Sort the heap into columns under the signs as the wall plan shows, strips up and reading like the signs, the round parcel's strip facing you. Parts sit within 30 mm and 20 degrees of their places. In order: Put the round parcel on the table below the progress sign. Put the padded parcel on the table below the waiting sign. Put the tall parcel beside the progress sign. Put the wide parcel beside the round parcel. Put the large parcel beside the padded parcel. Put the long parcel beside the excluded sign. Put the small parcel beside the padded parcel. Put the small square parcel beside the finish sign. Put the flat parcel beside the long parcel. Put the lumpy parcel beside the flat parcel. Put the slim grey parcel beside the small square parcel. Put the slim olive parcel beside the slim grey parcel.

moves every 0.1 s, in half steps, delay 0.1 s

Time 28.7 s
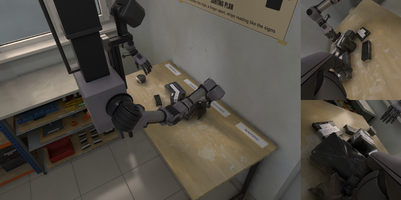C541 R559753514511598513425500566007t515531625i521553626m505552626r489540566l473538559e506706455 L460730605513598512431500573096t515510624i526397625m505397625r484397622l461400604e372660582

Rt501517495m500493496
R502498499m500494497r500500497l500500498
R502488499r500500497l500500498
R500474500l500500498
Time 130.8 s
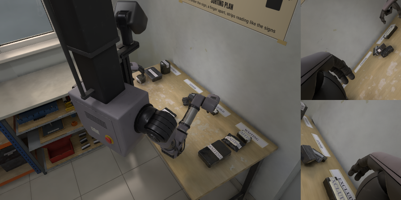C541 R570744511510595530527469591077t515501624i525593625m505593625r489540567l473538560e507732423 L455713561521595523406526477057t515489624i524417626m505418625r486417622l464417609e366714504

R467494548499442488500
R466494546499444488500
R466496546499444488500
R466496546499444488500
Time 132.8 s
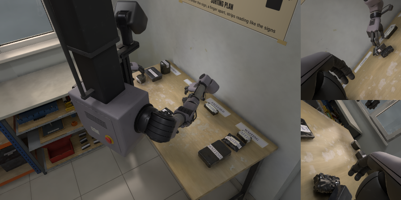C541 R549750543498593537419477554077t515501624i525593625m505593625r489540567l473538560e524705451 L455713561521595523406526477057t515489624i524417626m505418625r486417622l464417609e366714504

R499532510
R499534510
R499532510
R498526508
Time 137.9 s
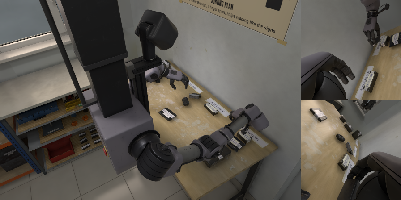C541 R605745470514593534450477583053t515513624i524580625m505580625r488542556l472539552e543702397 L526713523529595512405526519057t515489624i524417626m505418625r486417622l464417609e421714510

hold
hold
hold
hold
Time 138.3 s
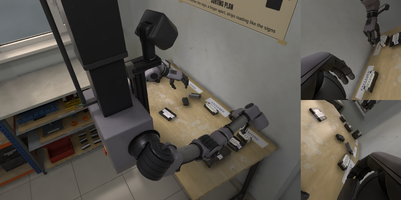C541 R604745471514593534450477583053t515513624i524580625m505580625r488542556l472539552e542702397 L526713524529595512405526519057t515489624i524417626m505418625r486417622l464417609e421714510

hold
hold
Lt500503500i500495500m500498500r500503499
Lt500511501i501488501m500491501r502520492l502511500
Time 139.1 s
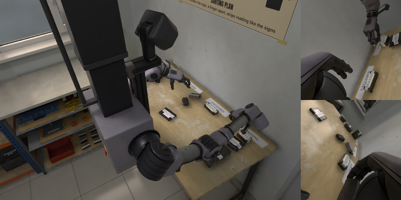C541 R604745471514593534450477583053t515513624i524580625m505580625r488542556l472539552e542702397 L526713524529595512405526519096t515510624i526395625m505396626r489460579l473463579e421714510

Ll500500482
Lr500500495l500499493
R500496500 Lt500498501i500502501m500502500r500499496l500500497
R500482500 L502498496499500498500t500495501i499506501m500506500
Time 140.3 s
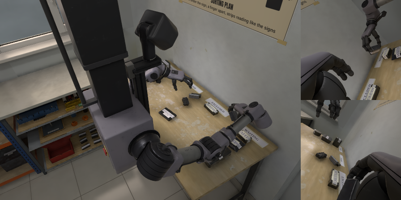C541 R596731473475589539486457589053t515513624i524580625m505580625r488542556l472539552e544703395 L531709516540592501411539523080t515504625i525408626m505409625r489460566l473462560e422715510

R477470505502516554500 L523482466486510483500t500496500i500501500
R476472507501516557500 L526480464485510481500t500496500
R476472507501514557500 L526480464485510481500t500497501i500503501m500502500r500500499
R477472505500512555500 L525480465487510480500t500501500i500501500m500501500
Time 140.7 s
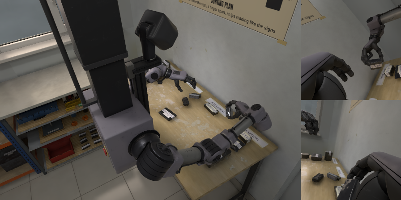C541 R590724474447573544514457589053t515513624i524580625m505580625r488542556l472539552e544705393 L537704508551585488418552524073t515498625i524410626m505410625r489460566l473462560e425718507

R477472505500510555500 L525480465487510480500t500501500i500499500
R476474507499506556500 L525482465487510480500t500495500i500501500m500502500l500500499
R474474508498504559500 L526482464487510480500t500489500i500504500m500505499r500500497l500500497
R473472506498504559500 L526482464488508479500t500485500i500507500m500507499
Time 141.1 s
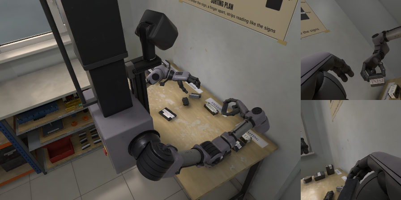C541 R584717476424546546535468588053t515513624i524580625m505580625r488542556l472539552e543707391 L543700500562575477429566524066t515494625i524412626m505413625r489460565l473462558e430723502

R473474506497502557500 L525482465490508481500t500503499i500498499m500497500r500500501l500500501
R471474507497500557500 L523484466489508483500i500496500
R471474510497498557500 L521484470490508485500
R471474510494496557500 L517486475493506486500
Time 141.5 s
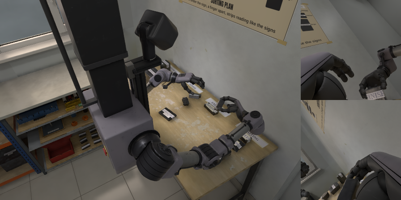C541 R577710477412513546545487589053t515513624i524580625m505580625r488542556l472539552e540710390 L548696493569565468439576523070t515495624i524410626m505410625r489460566l473462559e436728495

R469476508493494555500 L515490478493504486500t500501500
R473476506495492551500 L512492482493504490500
R477480505497492543500 L510494486496502493500
R483484507497494531500 L508494490498502494500
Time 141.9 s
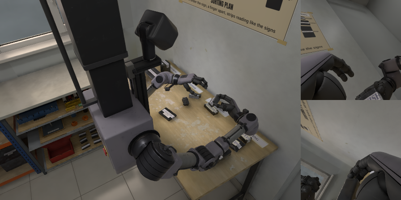C541 R571704478411482541541507591053t515513624i524580625m505580625r488542556l472539552e536714391 L551694489573558463446582521072t515496624i524410626m505410625r489460566l473462559e439730490

R491490504498496518500 L504496495499502496500
R496498501498498508500 L501498497
R500500500499500503500
R500500500
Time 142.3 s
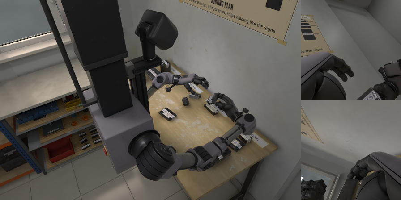C541 R570703479412475540538512592053t515513624i524580625m505580625r488542556l472539552e535715391 L552693488574556463448583521072t515496624i524410626m505410625r489460566l473462559e440730490

Rt502515499r500501499l500501499
hold
hold
L504502499
L514510493
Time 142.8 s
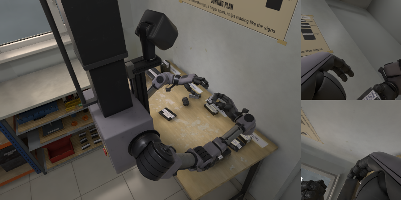C541 R570703479412475540538512592053t516513625i524580625m505580625r488543556l472540551e534715391 L552693488574556463448583521072t515496624i524410626m505410625r489460566l473462559e440730489

L524518486497500499500
L537528480
L543532479
L543532479
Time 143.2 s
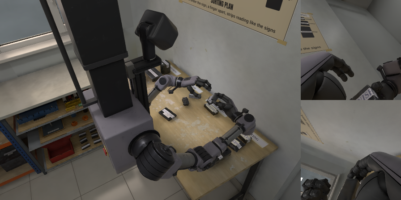C541 R570703479412475540538512592053t516513625i524580625m505580625r488543556l472540551e534715391 L558698485574555462448583520072t515496624i524410626m505410625r489460566l473462559e449734479

L537528480
L529522486
L521516491
hold
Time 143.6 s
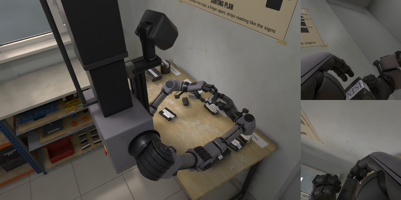C541 R570703479412475540538512592053t516513625i524580625m505580625r488543556l472540551e534715391 L565703481574555462448583520072t515496624i524410626m505410625r489460566l473462559e456735471

hold
Lt500498500m500501500
Lt500494500i500503500m500504500
Lt500491500i499507500m500508500
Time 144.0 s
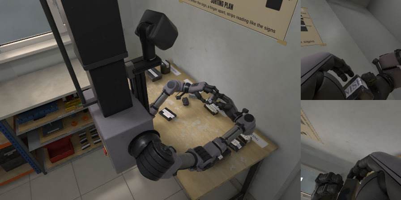C541 R570703479412475540538512592053t516513625i524580625m505580625r488543556l472540551e534715391 L566704481574556462448583520069t515494624i524411626m505411625r489460566l473462559e456735471

Lt500489500i499509500m500510500
Lt500489500i499510500m500511500
Lt500489500i499511500m500511500
Lt500502500i499511500m500511500
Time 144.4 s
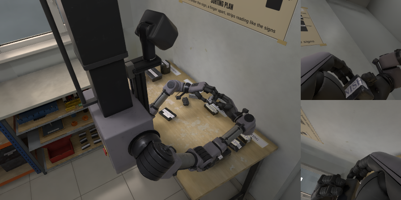C541 R570703479412475540538512592053t516513625i524580625m505580625r488543556l472540551e534715391 L566704481574556462448583520045t515483624i523423626m505424625r489460566l473462559e456735471

Lt500501500i500501500m500501500
Lt500493499i500501499m500501499r500500499l500500499
Lt501485498i500502499m500502498r500500497l500500497
Lt501484498i500505499m500505498
Lt501487498m500506498r500500497l500500498
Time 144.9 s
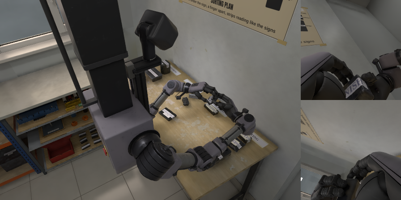C541 R570703479412475540538512592053t516513625i524580625m505580625r488543556l472540551e534715391 L566704481574556462448583520044t515483624i523424625m505424625r489460564l473462557e456735471

Lt501486498i499508499m500508498r500500497l500500498
Rt500515498m500492498 Ll500500498
Lr500500497l500500498
hold
Lt501485498r500499497l500499498
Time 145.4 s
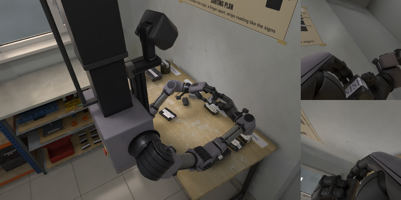C541 R570703479412475540538512592053t515513625i524580625m505580625r488543556l472540551e534715391 L566704481574556462448583520043t515483624i523425625m505425625r489460559l473462554e456735471

Rt500514499i500493500
Rt500506500i500497500m500497500
Rt500499500i500501500m500500501 Lr500499499l500499498
Rm500501500
Ri500501500
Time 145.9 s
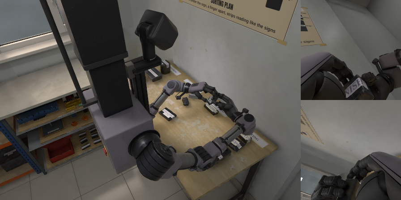C541 R570703479412475540538512592055t515511625i524581625m505581626r488543556l472540551e534715391 L566704481574556462448583520043t515483624i523425625m505425625r488458557l473461552e456735471

Rt500499500i500501500m500501499 Lr500499499l500499500
Rt500498500i500502500m500502500
Rt500494500i500505500m500506500r500499502l500499501
Rt500492500i501508500m500508500r500499505l500499504
Rt500494500r500497506l500499505
Rr500498506l500499505
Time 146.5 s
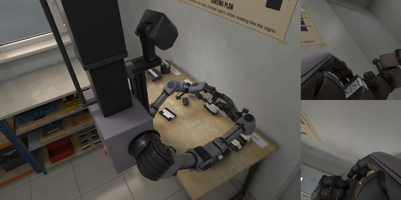C541 R570703479412475540538512592070t515504625i524589625m505589625r488542559l472539553e534715391 L566704481574556462448583520043t515483625i523425625m505425625r488457556l472460551e456735471

Rr500499505l500499504
Rr500500504l500499504
R511502495
R526506488
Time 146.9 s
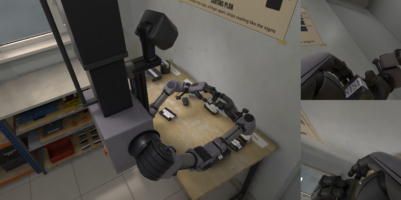C541 R570703479412475540538512592073t515503625i524590625m505590625r489540565l473538559e535714391 L566704481574556462448583520043t515483625i523425625m505425625r488457556l472460551e456735471

R548514478 L500504507499498503500
R566518469 L497508521500496507500
R562516449496502486500 L494518545500492514500
R544506433490502466500 L489526567502488521500
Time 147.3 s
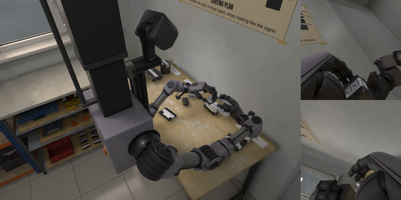C541 R581706473412476540539512591073t515503625i524590625m505590625r489540566l473538560e545707387 L565705484573558463445581519043t515483625i523425625m505425625r488457556l472460551e454734474

R523502422485502452500 L484534585502484525500
R515500418485504448500 L481540599503480529500
R513500417485504445500 L481542606502478532500
R512498420485502448500 L483542605503476529500
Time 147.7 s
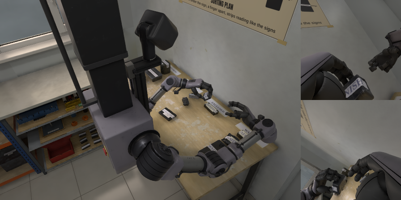C541 R586708457411511544545507589073t515503625i524590625m505590625r489540566l473538560e546712376 L561713503564572472428569512043t515483625i523425625m505425625r488457556l472460551e449730487

R512496420485502448500 L484542606504476528500
R512498420486502449500 L485544604507476529500
R511500419485502448500 L483544605507474529500
R509500420485502448500 L483544602508472526500
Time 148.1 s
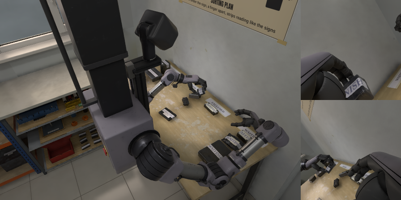C541 R590709440423548543548499588073t515503625i524590625m505590625r489540566l473538560e545716365 L557723526551584484414552500043t515483625i523425625m505425625r488457556l472460551e448725496

R509500420485504448500 L482544608510472527500
R508500421485504448500 L483544605510472527500
R509500422485502448500 L485544604511472524500
R508502421485502448500 L486546605513472523500
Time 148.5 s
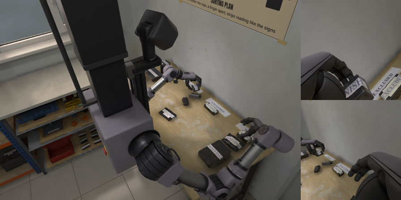C541 R593710423450578538548489587073t515503625i524590625m505590625r489540566l473538560e543719352 L553732548536593498408535484043t515483625i523425625m505425625r488457556l472460551e453721501

R508504421485502448500 L484546606515470523500
R508506421485504448500 L485546604515470523500
R508506421485504448500 L485546604516470521500
R506506419485504448500 L485548604518470519500
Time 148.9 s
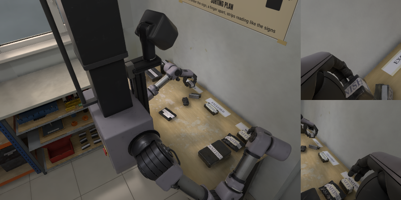C541 R596711405485595529545480587073t515503625i524590625m505590625r489540566l473538560e538720333 L548742572519597512408522467043t515483625i523425625m505425625r488457556l472460551e461716504

R505506427485502452500 L488556580515478516500
R506506436487502458500 L494568549511486509500
R505506449491502468500 L499570524508492504500
R503504465493502478500 L502562506
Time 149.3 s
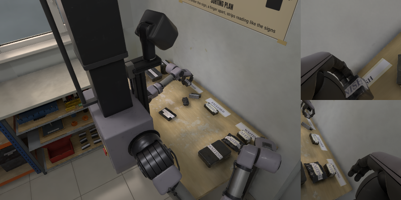C541 R599712390518596519539475589073t515503625i524590625m505590625r489540566l473538560e531716311 L545755587508597522412517456043t515483625i523425625m505425625r488457556l472460551e469712505

R501502483497500488500 L503546498
L503534501
L501520502
L502508499
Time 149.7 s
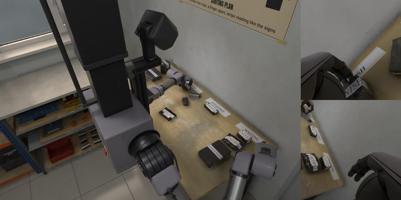C541 R599713387526595517537474589073t515503625i524590625m505590625r489540566l473538560e529714307 L545763588507597523412517456043t515483625i523425625m505425625r488457556l472460551e471711504

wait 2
Lt502486497i500506499m500506499
Lt501494499i500503500m500503500
Lt500501500i500499500m500500499
Lm500499500
Lt500501500i500499500
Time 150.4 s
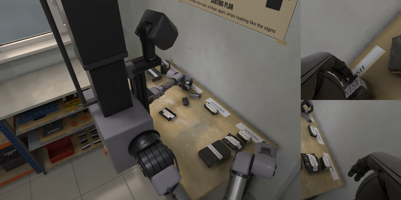C541 R599713387526595517537474589073t515503625i524590625m505590625r489540566l473538560e529714307 L545764588507597524412517456046t515484624i523424626m505424625r488457556l472460551e471712503

Li500499500m500499500
Lt500502500i500498500m500498500
Lt501506500i501495500m500495500r500501502l500501501
Lt501508500i501494500m500494500r500501505l500501504
Lt501509500r500501505l500501504
Lr500501506l500501505
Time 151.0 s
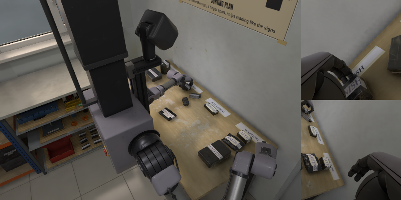C541 R599713387526595517537474589073t515503625i524590625m505590625r489540566l473538560e529714307 L545764587507597524412517456055t515488624i524418626m505418625r488458559l473461554e471712503

Lt501506500r500501505l500501504
Lr500501504l500501503
L498492497l500501502
L496476493i500499500m500499500
